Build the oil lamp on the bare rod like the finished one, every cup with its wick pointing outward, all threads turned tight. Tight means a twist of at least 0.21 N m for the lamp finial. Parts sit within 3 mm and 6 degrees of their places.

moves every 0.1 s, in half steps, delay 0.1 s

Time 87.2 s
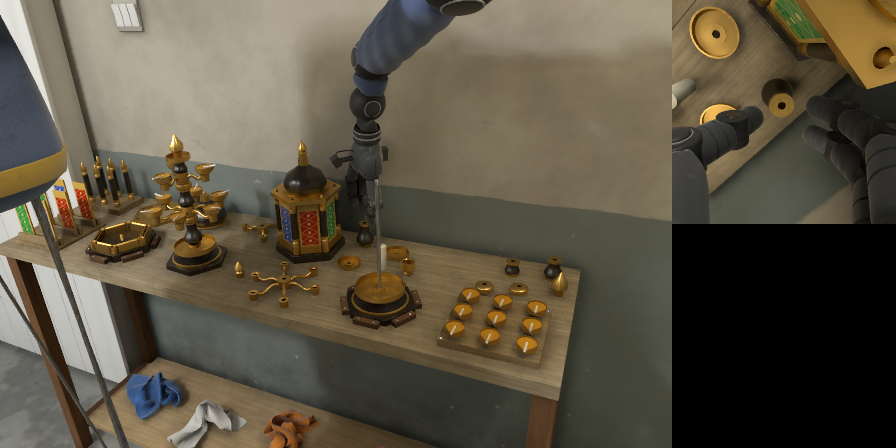C525 R507634550495599515469484594038t500469677i515530678m485530678e536502441

R496534499
R499530498
R497522499500500500500
R497510499
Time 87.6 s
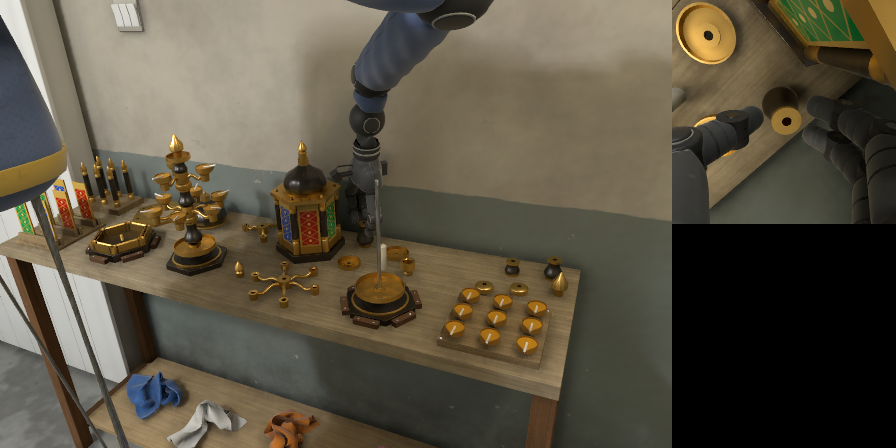C525 R507642549495599515469484594038t500469677i515530678m485530678e533506442

hold
hold
Rt500505499i500496500m500496500
Rt500506499m500495500
Rt500506500i500496500m500495500
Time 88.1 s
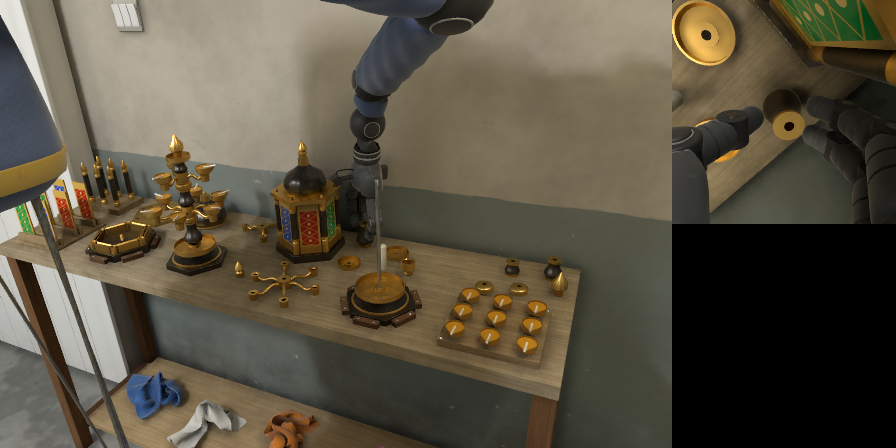C525 R507644549495599515469484594036t500470677i515529678m485529678e533507442

Rt500504500i500496500m500495500
Rt500504500i500496500m500495500
Rt500505500i500496500m500495500
Ri500496500m500495500
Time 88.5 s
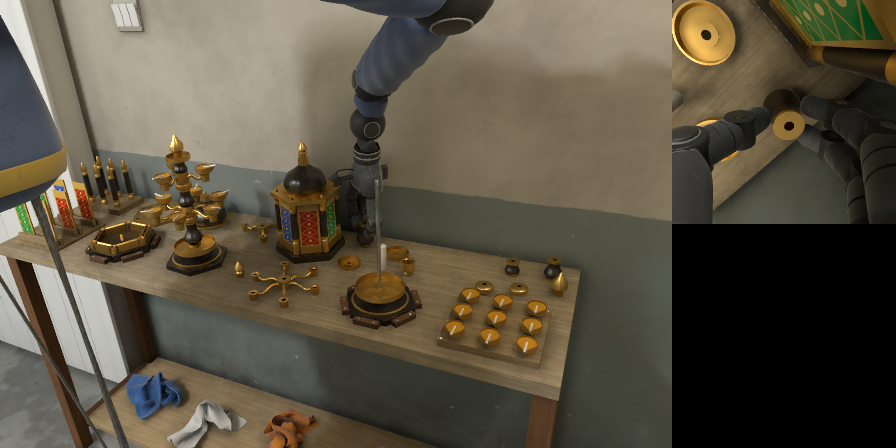C525 R507644549495599515469484594024t500477676i515524678m485523678e533507442

Rt500504500i500496500m500495500
Rt500500501i500496500m500495500
Rt500499500i500496500m500495500
Ri500496501m500500499
